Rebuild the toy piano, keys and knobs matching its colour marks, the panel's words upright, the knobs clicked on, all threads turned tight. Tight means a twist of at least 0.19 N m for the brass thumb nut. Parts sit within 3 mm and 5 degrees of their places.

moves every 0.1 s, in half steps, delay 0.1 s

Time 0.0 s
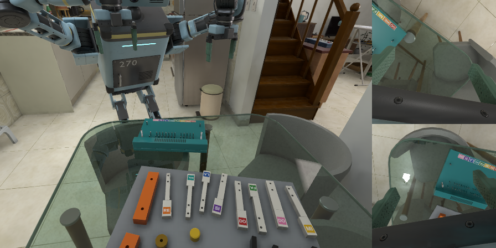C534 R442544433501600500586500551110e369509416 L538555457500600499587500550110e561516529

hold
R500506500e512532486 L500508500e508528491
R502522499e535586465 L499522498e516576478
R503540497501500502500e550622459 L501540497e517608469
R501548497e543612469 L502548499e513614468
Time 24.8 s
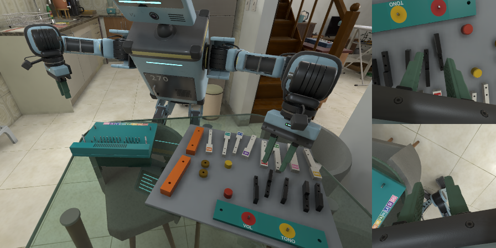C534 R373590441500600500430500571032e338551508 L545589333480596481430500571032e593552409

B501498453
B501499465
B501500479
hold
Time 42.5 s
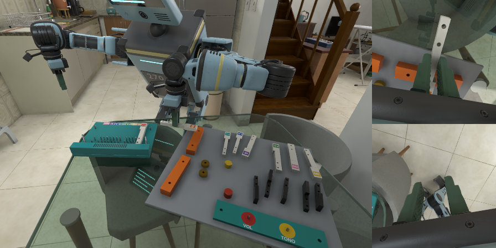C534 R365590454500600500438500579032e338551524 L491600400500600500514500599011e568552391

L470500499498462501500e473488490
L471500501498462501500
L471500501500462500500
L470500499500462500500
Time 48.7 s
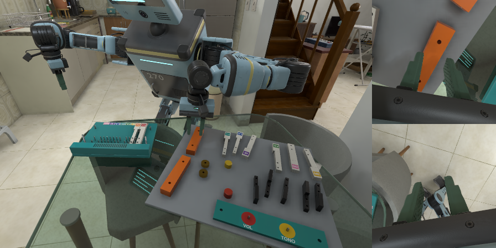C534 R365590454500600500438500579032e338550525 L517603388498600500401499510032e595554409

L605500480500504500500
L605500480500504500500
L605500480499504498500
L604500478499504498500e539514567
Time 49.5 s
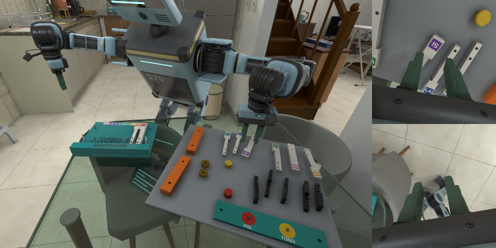C534 R365589454500600500438500579032e338551524 L564603378499600500401499516032e614560438

L605500480500504500500e514508535
L605502480500504500500e511506528
L604502478499504498500e508504518
L601504480499504498500e506502511
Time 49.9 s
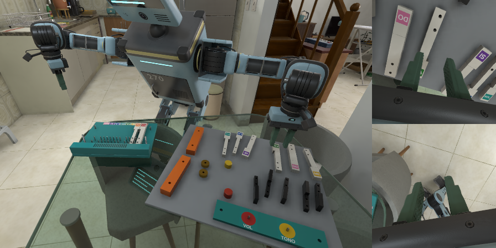C534 R365589454500600500438500579032e338551524 L587603374499600500402499519032e616561445

L594508480499504498500e504502505
L587516482499504498500e503500501
L567524486e502500499
L539530491500502500500e500500500
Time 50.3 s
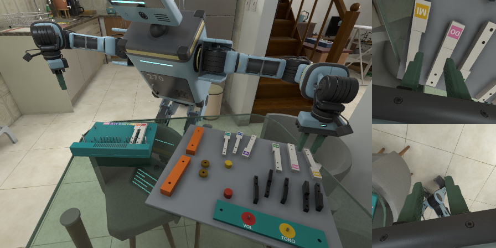C534 R365590454500600500438500579032e338551524 L607606369500600500402500521032e616561445

L518526496e502500499
L506512498e501500502
Le501500502
hold
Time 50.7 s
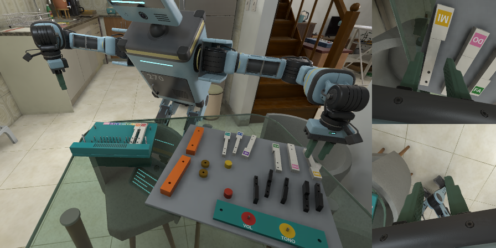C534 R365590454500600500438500579032e338551524 L611610369500600500402500522032e616561445

hold
L502514499
L504528499
L504530499
L502526499
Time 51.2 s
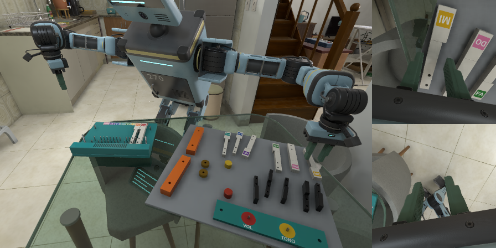C534 R365590454500600500438500579032e338551524 L611614368500600500402500522032e616561445

L500516500
hold
hold
L500500500500502500480
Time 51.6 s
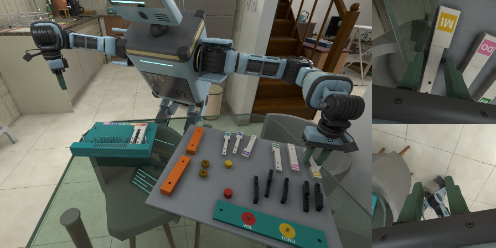C534 R365590454500600500438500579032e338551524 L611616368500600500403500522032e616561445

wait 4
L500500500500500500494
hold
hold
L500480500
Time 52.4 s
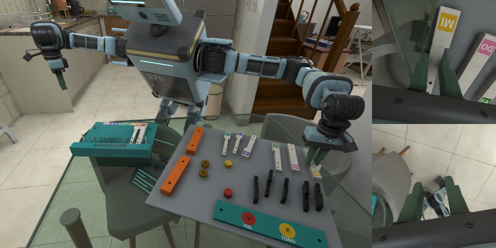C534 R365590454500600500438500579032e338551524 L611616368500600500403500523016e616561445

L498460501
L486440502500506500500e501502497
L470430506500516500500e501502496
L448446509500526500500e499500496
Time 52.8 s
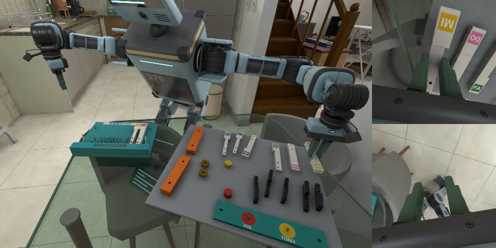C534 R365589454500600500438500579032e338551524 L607603369500600500405500531016e616561445

L433472514500534500500e499500498
L427490515500538500500e499500498
L425496516500538500500e498498494
L425500516501536502500e495498491
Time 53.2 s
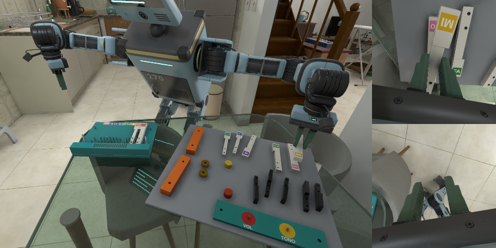C534 R365590454500600500438500579032e338551524 L591600373501600500417501556016e616561445

L427500513501536502500e496500487
L427500513501538502500
L427500515500538500500
L427500515500536500500
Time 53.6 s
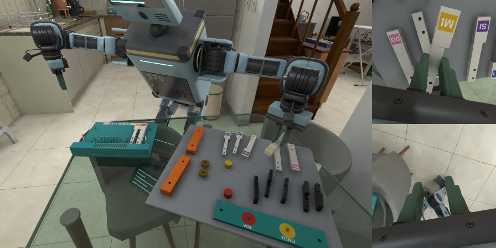C534 R365590454500600500438500579032e338551524 L577601376500600500434501575016e615561441

L427500515501536502500
L427500515501538502500
L427500513500538500500
L427500513500536500500
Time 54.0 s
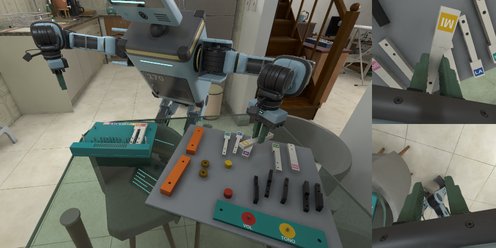C534 R365590454500600500438500579032e338551524 L558601380500600500461501592016e613559435

L427500515501536502500
L427498515501538502500
L427500515500538500500
L427500515500536500500
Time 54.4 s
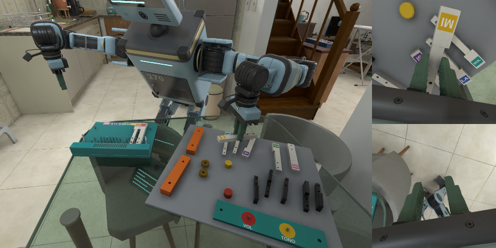C534 R365590454500600500438500579032e338551524 L542601383500600500489500599016e608557425

L427500513500536500500e469486449
Re503494501 L427500513501538502500e462482449
L427500513501536502500e460486448
L427500515500536500500e457488447
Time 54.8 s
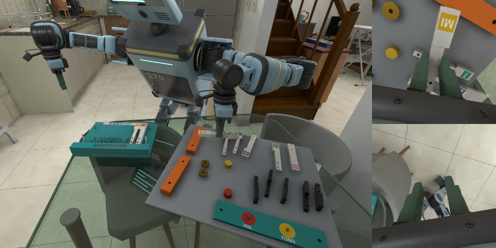C534 R365590454500600500438500579032e338550524 L526601387500600500516500599016e600554414

L427498515500538500500e452486448
L427498515500538500500e448486450
L427500515501536502500e442488452
L427500515501536502500
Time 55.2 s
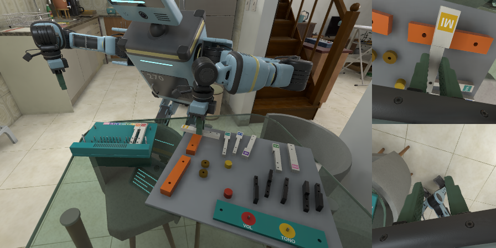C534 R365590454500600500438500579032e338551524 L510601390500600500544500590016e588551403

L427500513500538500500
L427500513500538500500
L427500515500536500500
L427500515501536502500e428490467
